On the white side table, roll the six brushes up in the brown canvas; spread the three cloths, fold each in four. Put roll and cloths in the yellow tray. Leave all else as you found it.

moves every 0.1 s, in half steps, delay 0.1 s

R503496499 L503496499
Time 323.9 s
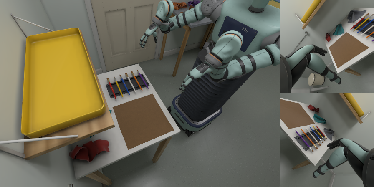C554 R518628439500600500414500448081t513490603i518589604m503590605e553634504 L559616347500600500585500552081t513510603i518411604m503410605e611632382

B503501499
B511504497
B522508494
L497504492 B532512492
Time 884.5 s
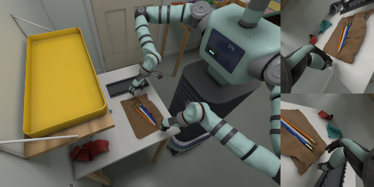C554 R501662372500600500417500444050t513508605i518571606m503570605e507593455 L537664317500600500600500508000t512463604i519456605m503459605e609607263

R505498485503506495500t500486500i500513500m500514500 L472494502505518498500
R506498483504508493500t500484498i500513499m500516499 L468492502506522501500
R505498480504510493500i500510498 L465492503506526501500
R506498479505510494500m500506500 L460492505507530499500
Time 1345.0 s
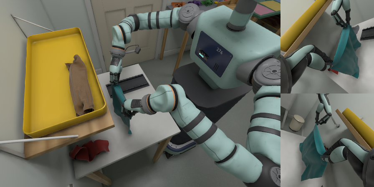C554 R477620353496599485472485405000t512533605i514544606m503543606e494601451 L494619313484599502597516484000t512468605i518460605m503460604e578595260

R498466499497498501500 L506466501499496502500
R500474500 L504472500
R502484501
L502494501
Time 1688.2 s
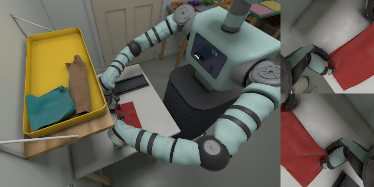C554 R472671348556581518427558464030t513518604i518561605m503560605e494622417 L489671303550581530575442530031t513482605i517438604m504439605e552599273

R499500502 L500500500i501494501m500493502
hold
R496498503500500500500i500502500 L502498496500500500500i501495501m499494502
R491496504498498504500 L500496491498502504500
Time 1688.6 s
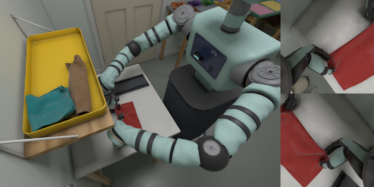C554 R472671348556581518427558464032t513518604i518562606m504562605e494622417 L489671303551581530575441530032t513482605i518438605m504438605e552599273

R483494507495496506500i500499499m499507502 L497494483498502508500i500497501m499496502
R477492511493494510500i500497500m499505502 L497492479499502511500m500497501
R474490512492492512500i500497500m499502502 L500490478496504513500m500499500
R479488510491490513500m500500501 L500488482495504515500i500503499m500503499
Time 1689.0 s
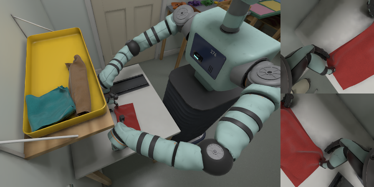C554 R468670349551584517426553460035t513518604i518562605m503568607e494622420 L488670299547584529579446530036t513482605i518435606m503434607e554598270

R492484507489490517500t500494501i500506500m500501499 L503484490496504518500t500505500i500499499m500500498
R502480505488492519500m501499498 L505482498496504521500i500499499m500500499
R508476506487492522500 L508478502496504522500
R511474505486490524500 L509476504493504523500
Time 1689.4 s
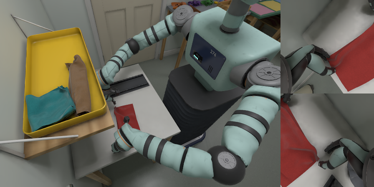C554 R465667350539591513423540451041t513514605i518565606m503569607e494623425 L488668297536590524586458529038t513485605i518435606m503434606e559597265

R513472506485488526500 L513476506493504523500
R514474507486486524500 L514476507495506524500
R514478507488486519500 L514478507496506522500
R513484506491486513500 L513480504497506519500
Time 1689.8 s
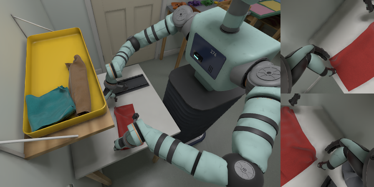C554 R466662351520598505422519440043t513512605i518567606m504568606e495625435 L489663297519596518593477527040t513487605i518434605m503434606e566595260

R512490504494484508500 L513482504500506513500
R511496501498482504500 L515484505501508512500
R512498499499480502500 L514484507502508510500
R515498496498476499500 L517484506503508508500
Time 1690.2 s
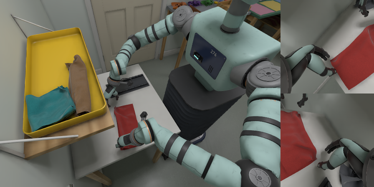C554 R468660352512599502429510430043t513512605i518567606m504568606e496626439 L492659298508598517597489522040t513487605i518434605m503434606e572594256

R517498493498474499500 L520486505503510508500
R518498491499472502500 L520486505502510510500
R521500488499470502500 L520486505502510510500
R522500487498470499500 L521488506504512509500
